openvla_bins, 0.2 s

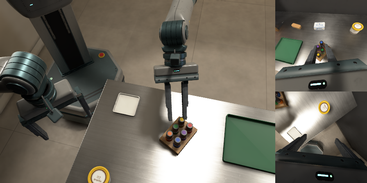R -211 97 679, 6 52 85, -87 45 -21, 128. L 127 78 729, 9 96 27, -100 8 2, 35. Camera 803, -7 -52 -85

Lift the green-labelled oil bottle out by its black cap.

128 128 128 128 128 128 255 128 129 128 127 128 129 70
